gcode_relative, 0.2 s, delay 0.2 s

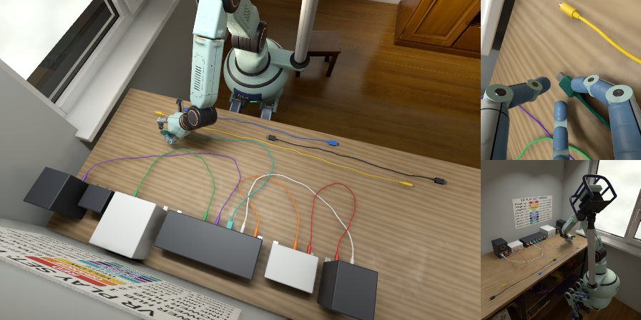R 414 -209 817, 1 -74 -67, -1 67 -74, 29, tips 0 -23 146, 20 11 146, -20 11 146. Base. Camera 799 272 1649, -38 -18 -91, -31 95 -6

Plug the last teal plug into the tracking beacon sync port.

G91 G1 X0.1 Y-0.9 Z-5.8 A0.0 B0.0 C0.0 S29.6
